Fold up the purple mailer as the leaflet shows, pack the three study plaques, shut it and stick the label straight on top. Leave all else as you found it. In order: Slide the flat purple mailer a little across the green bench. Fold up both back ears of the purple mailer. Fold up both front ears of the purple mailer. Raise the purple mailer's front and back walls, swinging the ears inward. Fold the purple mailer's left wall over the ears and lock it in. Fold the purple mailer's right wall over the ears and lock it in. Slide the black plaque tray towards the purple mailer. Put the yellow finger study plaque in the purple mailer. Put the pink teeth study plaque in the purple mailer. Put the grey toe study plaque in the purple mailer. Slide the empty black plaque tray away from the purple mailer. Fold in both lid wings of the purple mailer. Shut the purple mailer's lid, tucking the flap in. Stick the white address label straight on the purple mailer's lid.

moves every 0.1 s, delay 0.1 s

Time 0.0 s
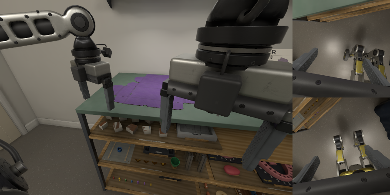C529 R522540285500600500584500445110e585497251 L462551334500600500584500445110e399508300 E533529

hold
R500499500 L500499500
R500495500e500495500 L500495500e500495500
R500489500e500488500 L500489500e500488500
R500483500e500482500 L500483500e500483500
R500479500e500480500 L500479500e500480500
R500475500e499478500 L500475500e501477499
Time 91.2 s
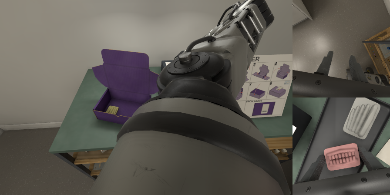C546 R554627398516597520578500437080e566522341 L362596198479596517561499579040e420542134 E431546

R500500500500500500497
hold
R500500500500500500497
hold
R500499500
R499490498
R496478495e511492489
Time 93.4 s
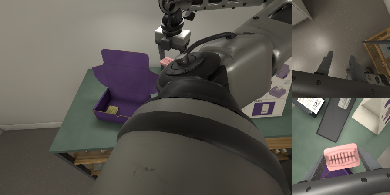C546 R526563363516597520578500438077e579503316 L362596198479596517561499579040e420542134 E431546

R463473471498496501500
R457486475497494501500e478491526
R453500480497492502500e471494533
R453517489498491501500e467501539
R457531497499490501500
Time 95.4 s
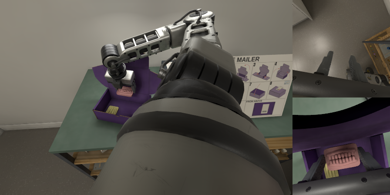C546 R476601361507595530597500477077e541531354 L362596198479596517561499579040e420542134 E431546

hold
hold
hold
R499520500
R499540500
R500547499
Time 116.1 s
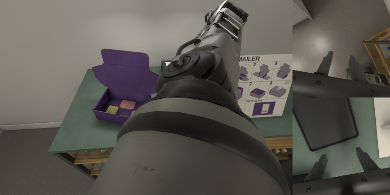C546 R574618406517598501509500400070e557523347 L362596198479596517561499579040e420542134 E431546

R499500500500500500500
hold
hold
hold
hold
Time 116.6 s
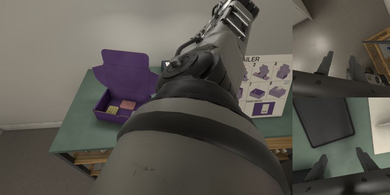C546 R574616406517598502509500400070e559521345 L362596198479596517561499579040e420542134 E431546

R500501500
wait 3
R487486490500493500500 L499495503500508501500
R473471482500486500500 L497491506499516502500
R468462478500483500500 L496489507499519502500
R468463478500483501500 L497489508499519502500
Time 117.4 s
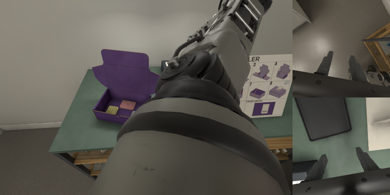C546 R568611402517598504519500402070e562514342 L362594200480596519570501572040e420541134 E431546

R469464477500484501500 L497488509499519502500
R469464475499486501500 L497489508499520502500
R470464473499487501500 L497490507499520502500
R471464472499487501497e508478474 L498489507499519502500
R472465471498488502500 L497488508499519502500
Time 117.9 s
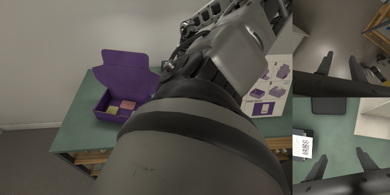C546 R552591389514599508545501411070e566497329 L360589204484596524591504542040e418540138 E431546

R472466470498489502497 L497489508499519502503
R472467468498491502500 L497489508499519502500
R471468466498492502497e509491477 L498489507498519502500
R470471465497493503500e518506481 L498489507498519502500
R470474465497495503497e522519487 L498490507499519502500
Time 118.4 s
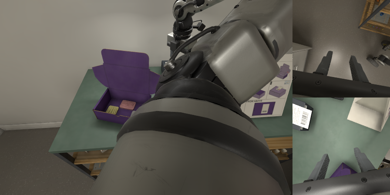C546 R537573373510599508562500421061e570488316 L359582208490596526599508508043e414539142 E431546

R467478465497496503500e520526496 L497489507499519502500
R464481464497497503497e515530507 L497489507499519502500
R461486465497497503500e508531518 L497489507499519502500
R458490468497497503497e497520525 L497489507499519502500
R455495470497497502500e485507530 L497489507499519502500
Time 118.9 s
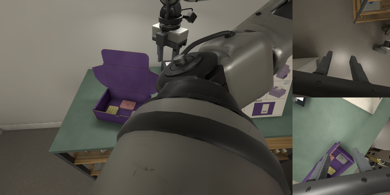C546 R519562354505600505567501426055e578500316 L357577212496596527595512473043e411537148 E431546

R453499472497497502497e477503535 L497489507499519502500
R452503475498496502500 L498490507499519502500
R451504479498496502497 L498490507499518502500
R449506481498495502500 L498494504499511501500
R450507484498494501500
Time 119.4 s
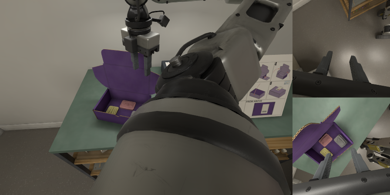C546 R494561341502600502572500431046e565504335 L356571215502597526580514441043e408534155 E431546

R462506488499495501500 L500500500500501500500
R475504493500497501500 L500500500
R482503495500498501500
R482504495499498501497e461567517
R482504496499498501500e459559510
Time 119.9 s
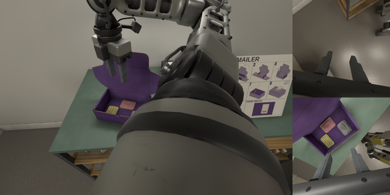C546 R476564335500600501577500437046e544524353 L356571216503597526577514438043e408534156 E431546

R484502496500498500500e469529505
R492501497e486507502
hold
R500501500500499500500
hold
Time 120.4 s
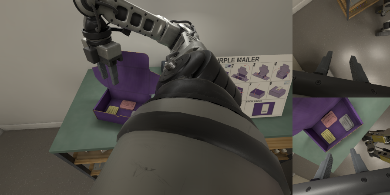C546 R470565334500600500579500438043e531540356 L356571216503597525577514438043e408534156 E431546

hold
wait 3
L501500500
hold
hold
L500500500
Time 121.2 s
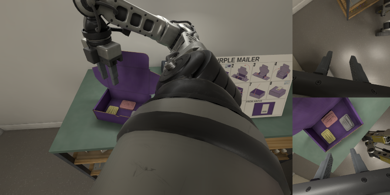C546 R470565333500600500579500439043e531540356 L356571216503597526577514438043e408534156 E431546

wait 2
B500500497
B500500490
B500500480
L500500501 B500500471
R501500501 B500500462
L500500501 B500500455
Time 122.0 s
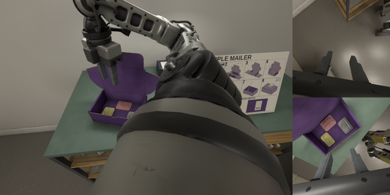C546 R470565334500600500579500439043e533540356 L356571216503597526577514438043e407534157 E431546

B500500447
L500499501 B500500441
B500500434
B500500429
R501500500500501500500 L500500501 B500500424
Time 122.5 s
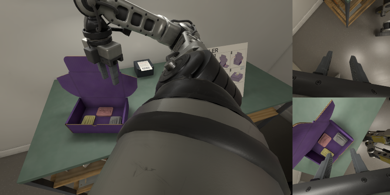C546 R470565334500600500579500439043e532540356 L356570216503597526577514438043e408534156 E431546

B500500421
B500500419
B500500417
B500500416
B500500417
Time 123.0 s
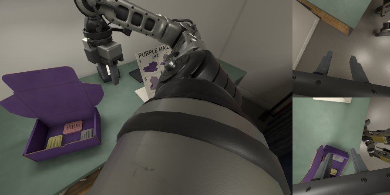C546 R470565334500600500579500438043e532539356 L356571216503597525577514438043e408534156 E431546

B500500418
B500500421
B500500424
B500500428
B500500433
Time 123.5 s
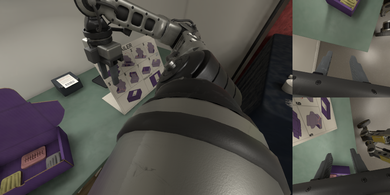C546 R470565334500600500579500438043e532539356 L356571216503597525577514438043e407534156 E431546

B500500440
B500500446
L500500499 B500500453
R499500500 B500500462
B500500470
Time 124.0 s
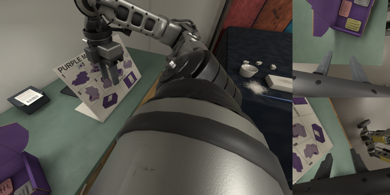C546 R470565334500600500579500438043e532539356 L356570216503597525577514438043e407534156 E431546

L500500499 B500500479
R500500499500499500500 B500500488
R499500499 L500500498
hold
hold
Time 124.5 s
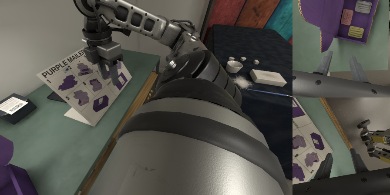C546 R470565333500600500579500439043e532540356 L356570216503597525577514438043e408534156 E431546

hold
E501500
E512500
E536500
E568500
E601500
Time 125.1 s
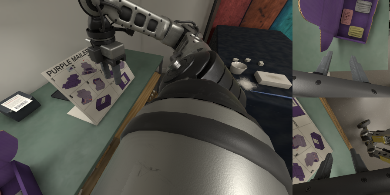C546 R475565335500600500576500435043e537540355 L355570222504597525574514435043e404534160 E434546

E628500
E645500
E651500
E644500
E625500
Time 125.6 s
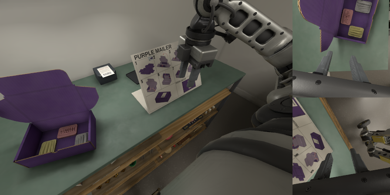C546 R543565329500600500522500402043e605540307 L380570312518597518520514403043e381534233 E471546

E596500
E561500
hold
hold
hold
